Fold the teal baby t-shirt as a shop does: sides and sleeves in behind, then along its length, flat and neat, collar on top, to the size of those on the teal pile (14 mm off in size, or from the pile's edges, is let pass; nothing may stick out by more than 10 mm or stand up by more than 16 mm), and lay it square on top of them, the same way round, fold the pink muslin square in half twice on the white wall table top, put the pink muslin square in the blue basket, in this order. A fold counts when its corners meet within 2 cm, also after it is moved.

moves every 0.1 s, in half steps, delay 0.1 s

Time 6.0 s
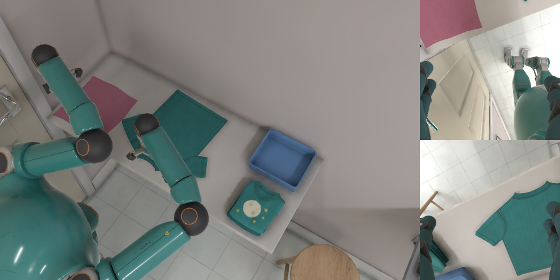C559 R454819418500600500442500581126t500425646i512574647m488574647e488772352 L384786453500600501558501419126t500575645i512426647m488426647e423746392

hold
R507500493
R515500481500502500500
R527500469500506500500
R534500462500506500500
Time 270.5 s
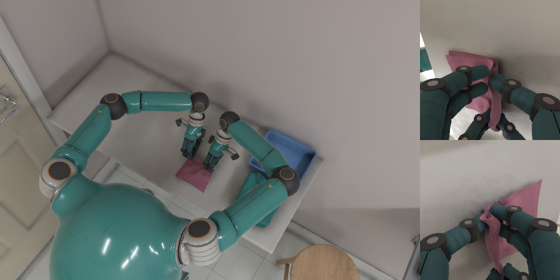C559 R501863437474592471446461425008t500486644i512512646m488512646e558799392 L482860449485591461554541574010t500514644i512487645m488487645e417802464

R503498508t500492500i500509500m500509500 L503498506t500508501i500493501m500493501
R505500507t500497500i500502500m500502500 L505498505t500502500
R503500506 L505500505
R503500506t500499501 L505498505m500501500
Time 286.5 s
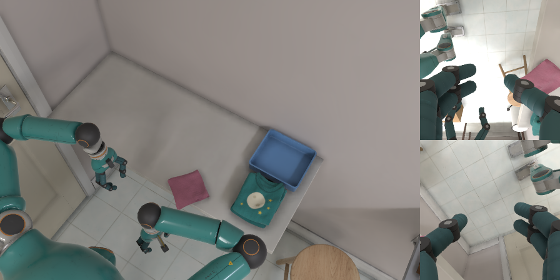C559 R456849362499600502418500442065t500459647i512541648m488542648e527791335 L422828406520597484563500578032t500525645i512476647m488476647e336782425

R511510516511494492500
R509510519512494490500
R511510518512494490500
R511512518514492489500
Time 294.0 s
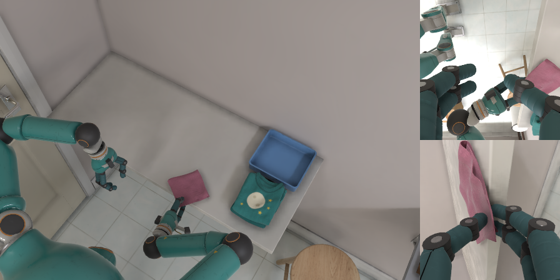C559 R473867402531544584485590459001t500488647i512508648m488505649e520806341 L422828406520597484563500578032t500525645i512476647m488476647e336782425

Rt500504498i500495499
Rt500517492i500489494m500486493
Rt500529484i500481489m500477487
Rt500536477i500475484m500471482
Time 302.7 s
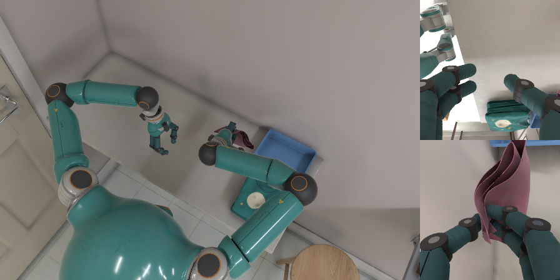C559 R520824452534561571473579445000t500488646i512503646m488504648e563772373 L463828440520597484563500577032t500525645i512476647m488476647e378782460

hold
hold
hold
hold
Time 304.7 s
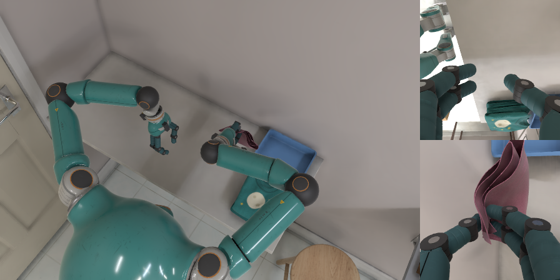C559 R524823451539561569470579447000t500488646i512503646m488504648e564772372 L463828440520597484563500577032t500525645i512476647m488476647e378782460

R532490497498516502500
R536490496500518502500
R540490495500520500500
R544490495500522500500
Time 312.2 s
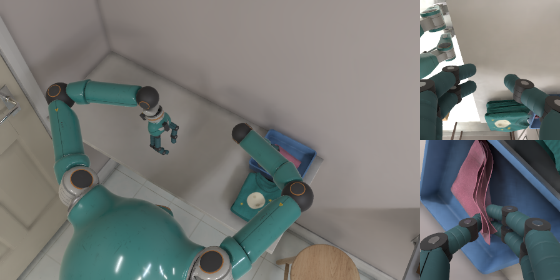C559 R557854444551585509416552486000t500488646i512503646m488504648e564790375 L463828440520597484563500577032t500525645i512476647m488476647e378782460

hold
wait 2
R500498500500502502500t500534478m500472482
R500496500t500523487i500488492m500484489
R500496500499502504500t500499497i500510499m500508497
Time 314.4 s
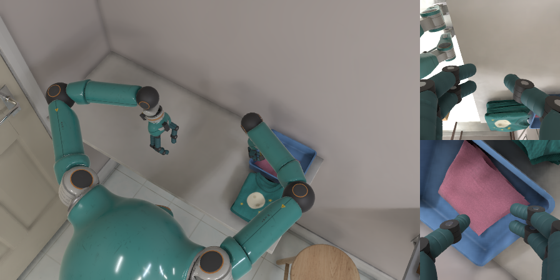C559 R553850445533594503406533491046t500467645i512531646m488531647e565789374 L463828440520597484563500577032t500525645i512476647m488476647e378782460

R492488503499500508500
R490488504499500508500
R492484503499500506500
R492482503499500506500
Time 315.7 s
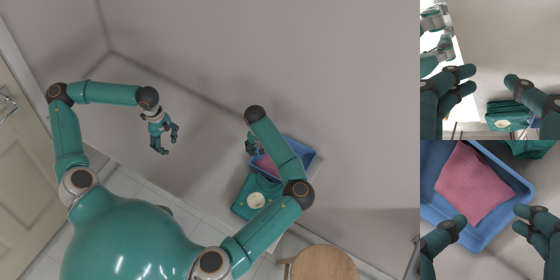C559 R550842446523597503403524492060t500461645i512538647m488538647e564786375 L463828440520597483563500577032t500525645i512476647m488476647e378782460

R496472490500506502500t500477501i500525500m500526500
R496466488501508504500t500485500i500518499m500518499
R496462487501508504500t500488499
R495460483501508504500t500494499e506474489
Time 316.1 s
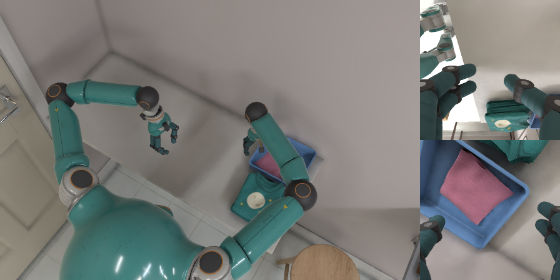C559 R549836443522598502402522497113t500435646i512565647m488565647e565784373 L463828440520597483563500577032t500525645i512476647m488476647e378782460

R492460477499510504500
R493458471499510504500t500499500
R490460467501510506500t500501500
R490460463501512506500
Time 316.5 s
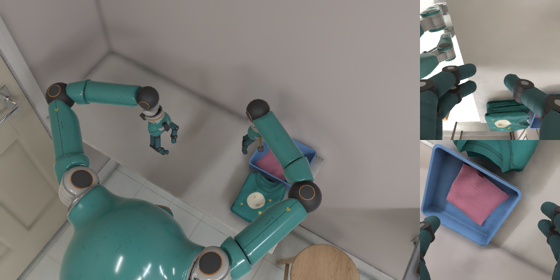C559 R547827438519598500402519503119t500431645i512567646m488567646e567779370 L463828440520597483563500577032t500525645i512476647m488476647e378782460

R489462461501512506500
R487462458501512504500e513464467
R486466454499512506500e512456464
R486470450499512506500e514470463
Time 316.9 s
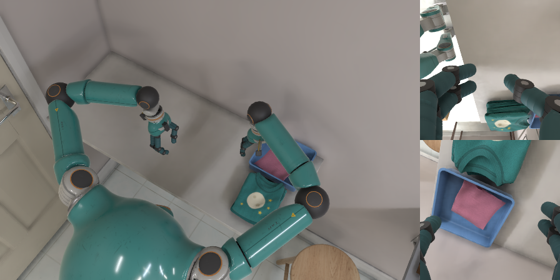C559 R545819429515599500402515512118t500432645i512567646m488567646e570774364 L464827440520597484563500577032t500525645i512476647m488476647e378782460

R485476448499512506500
R486474450501512506500
R485478448499512506500
R485482448499510506500
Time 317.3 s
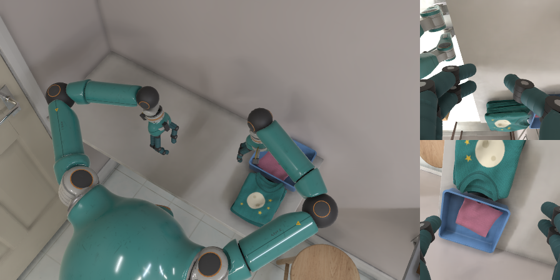C559 R541813418511599500403511521118t500432645i512567646m488567646e573769356 L464828440520597483563500577032t500525645i512476647m488476647e378782460

R486484452501510504500
R486486454501510504500
R487488456499510506500
R489490457499508506500
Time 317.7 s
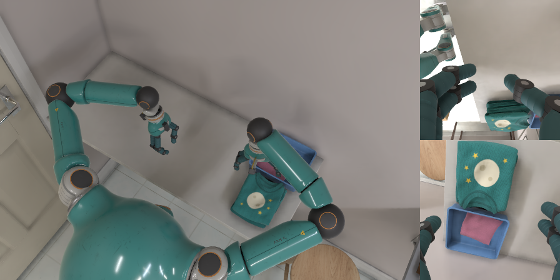C559 R538810407508600499404507528118t500432645i512567646m488567646e576767349 L463828440520597483563500577032t500525645i512476647m488476647e378782460

R489492461499508504500
R490494465500508502500
R491494469500506502500
R491496473499506504500
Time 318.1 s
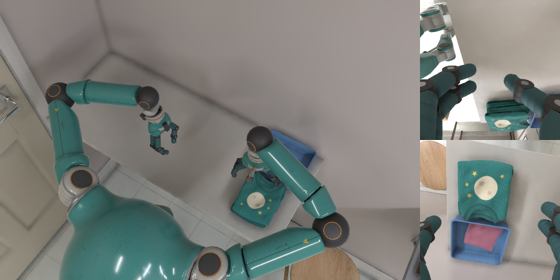C559 R536808399505600499406505534118t500432645i512567646m488567646e578766342 L463828440520597483563500577032t500525645i512476647m488476647e378782460

R494496479
R498498488500502502500
hold
hold
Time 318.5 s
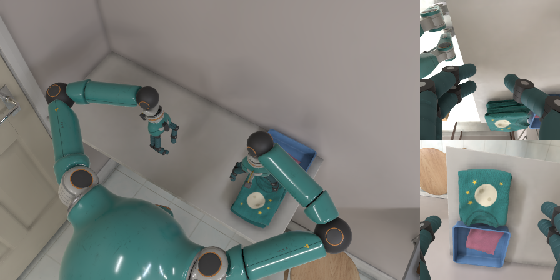C559 R535808395503600499407503537118t500432645i512567646m488567646e579766338 L463828440520597484563500577032t500525645i512476647m488476647e378782460

hold
hold
hold
hold
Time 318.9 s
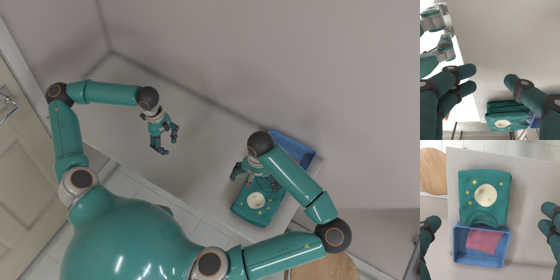C559 R535808395503600499407503536118t500432645i512567646m488567646e579766338 L463828440520597484563500577032t500525645i512476647m488476647e378782460

hold
hold
hold
hold
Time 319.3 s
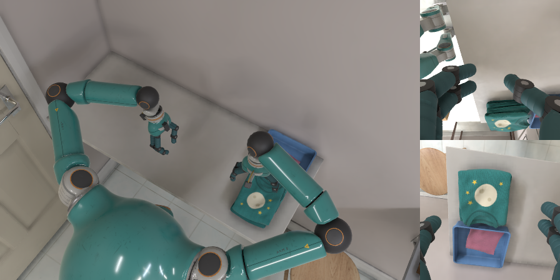C559 R535808395503600499407503536118t500432645i512567646m488567646e579766338 L463828440520597484563500577032t500525645i512476647m488476647e378782460

done
